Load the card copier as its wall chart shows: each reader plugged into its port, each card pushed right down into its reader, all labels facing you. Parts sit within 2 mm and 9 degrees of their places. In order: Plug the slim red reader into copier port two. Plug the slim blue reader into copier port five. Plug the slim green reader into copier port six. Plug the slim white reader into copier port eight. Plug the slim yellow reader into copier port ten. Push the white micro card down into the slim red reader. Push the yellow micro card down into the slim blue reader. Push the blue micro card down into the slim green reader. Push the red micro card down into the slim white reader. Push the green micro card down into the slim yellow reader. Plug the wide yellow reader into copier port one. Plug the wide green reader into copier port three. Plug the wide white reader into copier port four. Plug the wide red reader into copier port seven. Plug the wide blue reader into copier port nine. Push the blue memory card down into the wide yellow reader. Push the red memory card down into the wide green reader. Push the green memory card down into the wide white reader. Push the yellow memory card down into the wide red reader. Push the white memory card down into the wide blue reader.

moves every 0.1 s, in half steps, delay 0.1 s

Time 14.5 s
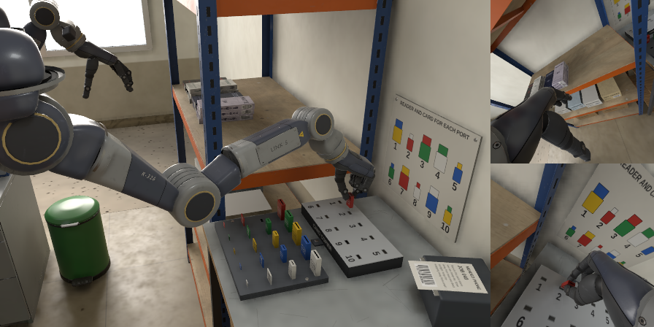C526 R560629468501600507598497521000t515536624i517555626m506545563r490543556l478542550e471595413 L405581529500600499414499448096t515512623i521394624m504394625r487393622l472396602e332588516

hold
R498502498
hold
Rt503511497
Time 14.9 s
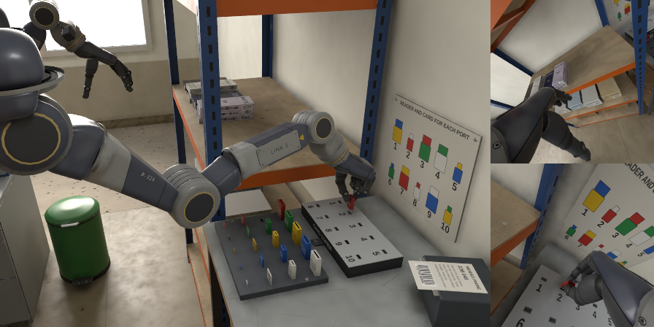C526 R560630468502600508598497521000t515536624i517555626m506545563r490543556l478542550e471596413 L405581529500600499414499448096t515512623i521394624m504394625r487393622l472396602e332588516

hold
hold
R501500496498502502500
R501504496495504505500
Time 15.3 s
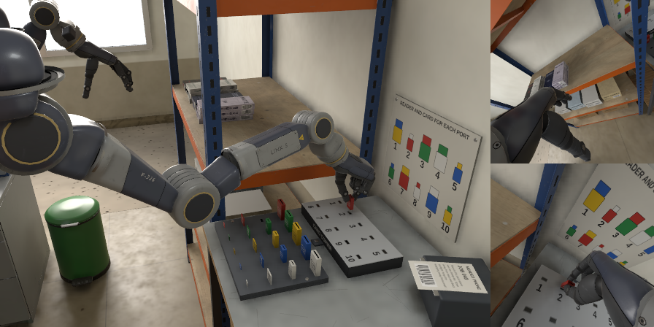C526 R560630468502600507598497520000t516536624i517555626m506545563r490543556l478542550e471596413 L405581529500600499414499448096t515512623i521394624m504394625r487393622l472396602e332588516

R501504496
R498506498
R498510498
R498510498
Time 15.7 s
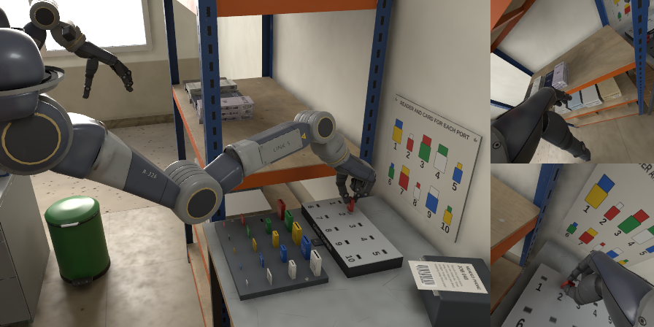C526 R560632468500600505598499519000t516536624i517555626m506545563r490543556l478542550e472594414 L405581529500600499414499448096t515512623i521394624m504394625r487393622l472396602e332588516

hold
hold
hold
hold
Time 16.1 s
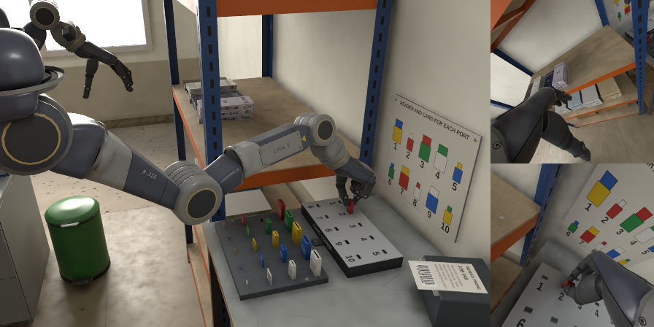C526 R560633468500600505598499519000t516536624i517555625m506545563r490543556l478542550e472594414 L405581529500600499414499448096t515512623i521394624m504394625r487393622l472396602e332588516

R498510498t502514495i502487495l500500501
R498522498t503521491i503480491r500500501
R499526496t504523490i504478490
R499530496
